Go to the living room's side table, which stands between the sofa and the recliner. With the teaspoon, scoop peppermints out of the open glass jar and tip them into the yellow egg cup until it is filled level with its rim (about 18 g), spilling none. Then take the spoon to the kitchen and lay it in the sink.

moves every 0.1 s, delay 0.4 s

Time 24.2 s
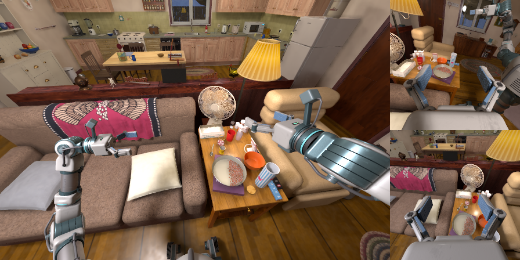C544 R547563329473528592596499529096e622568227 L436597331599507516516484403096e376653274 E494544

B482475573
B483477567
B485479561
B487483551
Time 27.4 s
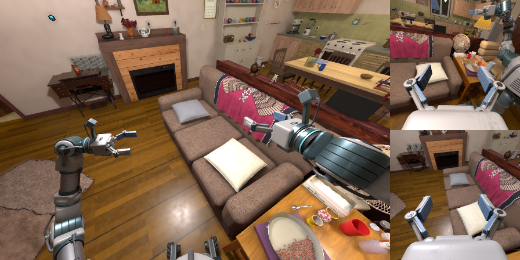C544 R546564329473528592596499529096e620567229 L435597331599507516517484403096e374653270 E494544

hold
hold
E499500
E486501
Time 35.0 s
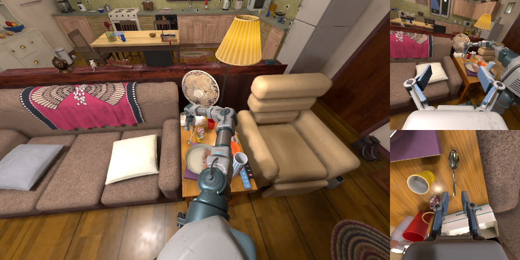C550 R487705420500600500404500527028e537619366 L377594216525507596596484476096e407650135 E428550

R501506499
R502511499500501500500
R503515499500502500500
R503518498501502501500
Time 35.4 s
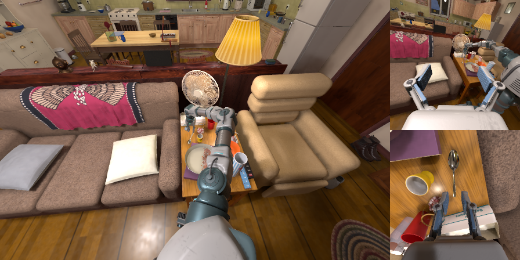C550 R487706421500600500404500527028e537619366 L377594216525507596596484476096e407650135 E428550

R502519498501502501500
R502517499
R501515499500501500500
R501512498
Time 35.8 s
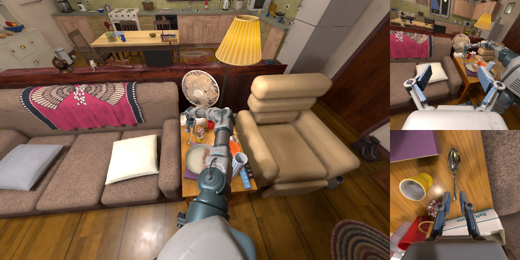C550 R487712420500600500404500528020e535620367 L377594216525507596596484476096e407650135 E428550

R501509499
R500506499
R501504499
R501502499
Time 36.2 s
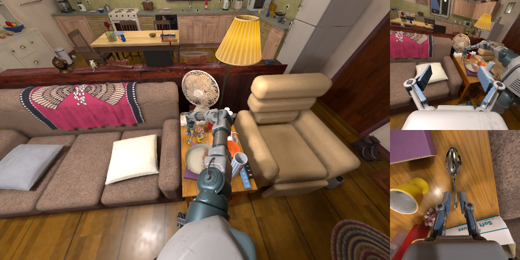C550 R488720420500600500405500530020e532623367 L377594216525507596596484476096e407650135 E428550

R501502499e493500502
hold
hold
hold
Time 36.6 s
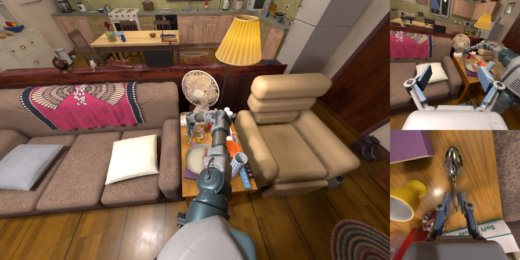C550 R488723421499600500405499530020e530624368 L377594216525507597596484476096e407650135 E428550

hold
R501502499500500499490
R501502499500500499490
R501502499499500500487
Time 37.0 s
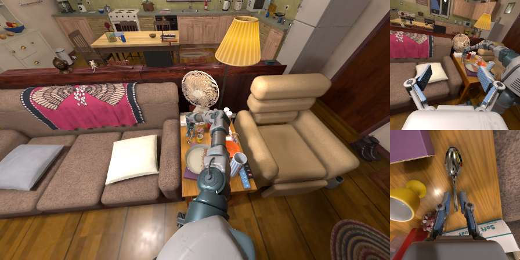C550 R487724421499600501405499530020e529624369 L376595216525507597596484476096e407651136 E428550

hold
hold
hold
R502500499
R502497498500502499500
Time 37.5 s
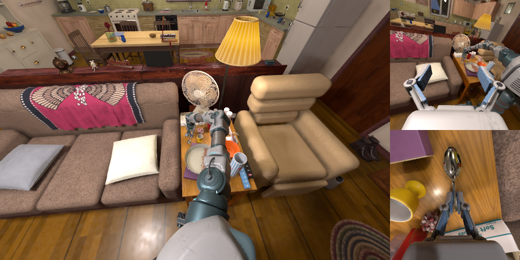C550 R487724421499600500405499530007e529625369 L376595216525507596596484476096e408651136 E428550

R501493496500508499500
R499488494500515499500
R497486492500523499500
R496488490500529500500
R496491491500532500500
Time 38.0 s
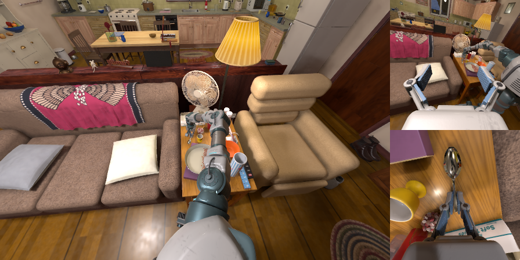C550 R488724421500600500405500531007e529624368 L376595216525507596596484476096e408651135 E428550

R498495493500533500500
R498497494500533500500
R498498494500533500500
R498498494500533500500
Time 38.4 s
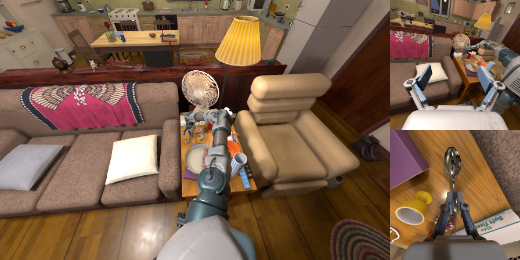C550 R486720418500600500420500560007e532622367 L376595216525507596596484476096e407651135 E428550

R499498495500533500500
R499498496500533500500
R498498496500533500500
R498498496500533500500
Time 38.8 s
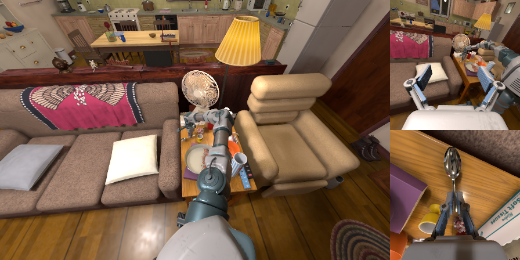C550 R485719415500600499458501591007e533622367 L376595216525507596596484476096e407651135 E428550

R499498496500533499500
R499498496500533499500
R499498496501533500500
R499498496501533500500
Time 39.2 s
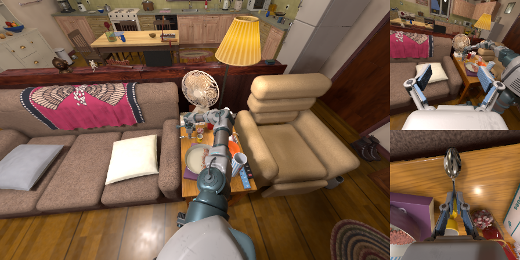C550 R484719414500600499506501600007e533622367 L376595216525507596596484476096e407651135 E428550

R499498496500533500500
R499498497500533500500
R499499497501533500500
R499499497501533500500
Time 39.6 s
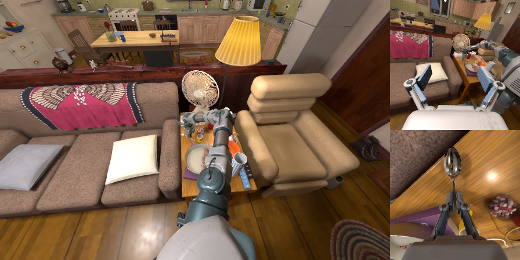C550 R483719412500600499554501584007e534621367 L376595216525507596596484476096e407651135 E428550

R499499497500533500500
R499499497500532500500
R499500497501532500500
R499501496501533500500
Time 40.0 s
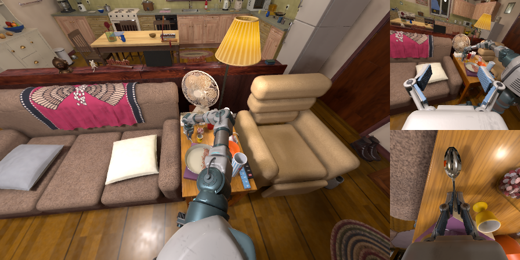C550 R483719411499600499588501548007e534621367 L376595216525507596596484476096e407651135 E428550

R499502496500533500500
R499503498500529500500
R499504498500524500500
R499504498500516500500
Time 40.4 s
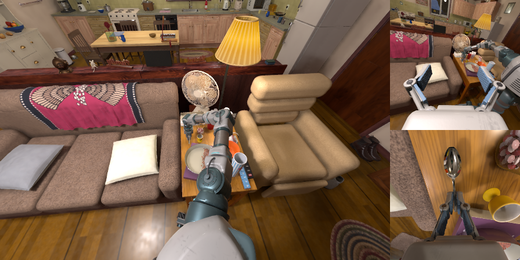C550 R482720411499600500600501501007e534621367 L376595216525507596596484476096e407651135 E428550

R500504498500508500500
R500502499500503500500
R501500499
R501499499
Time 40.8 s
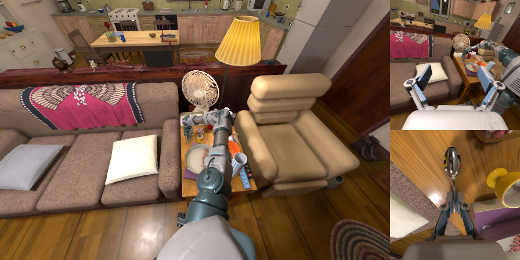C550 R481722410499600500591501459007e533622367 L376595216525507596596484476096e407651135 E428550

hold
hold
R501498499500500500517
hold
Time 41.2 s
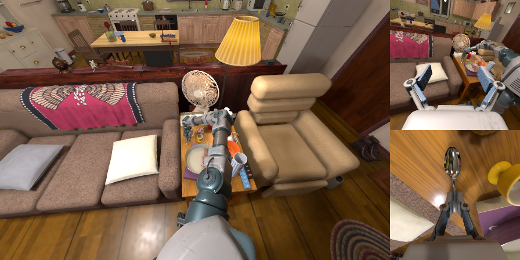C550 R481724410499600500588501452007e532623367 L376595216525507596596484476096e407651135 E428550

hold
hold
R500498499502500498500
R499496499505500497500
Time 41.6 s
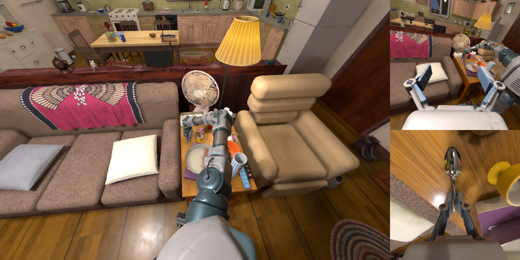C550 R481724410499600500588501452014e532623368 L376595216525507596596484476096e407651135 E428550

R499494498509500495500
R499492497513501492500
R498492497515501491500
R498494497516500491500
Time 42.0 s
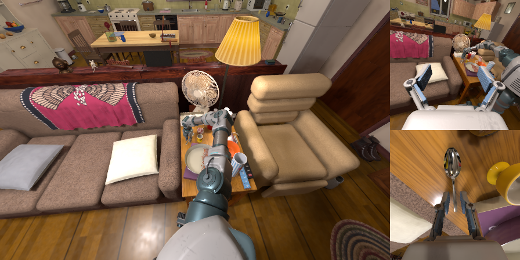C550 R481724410501600502588500452024e532623368 L376595216525507596596484476096e407651135 E428550

R499496496516499491500
R499497496516500491500
R499496497517500491500
R499496497517500491500
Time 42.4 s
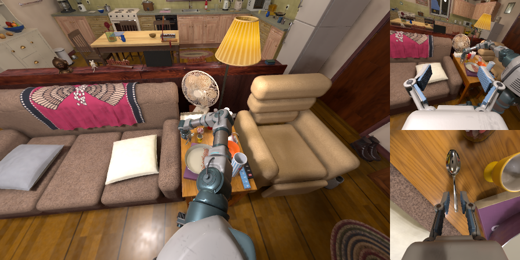C550 R480721409512597521587500451024e532622367 L376595216525507596596484476096e407651135 E428550

R499496497514500492500
R499497497510500494500
R500497498507500496500
hold
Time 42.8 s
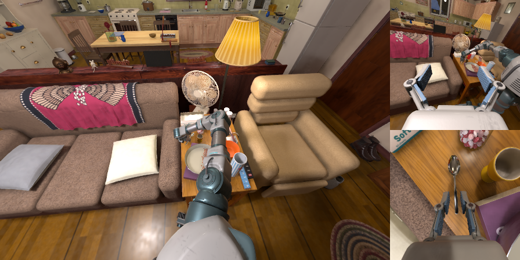C550 R480720408524587544587500451024e529624368 L376595216525507596596484476096e407651135 E428550

hold
hold
R501500498500499500496
R501501498
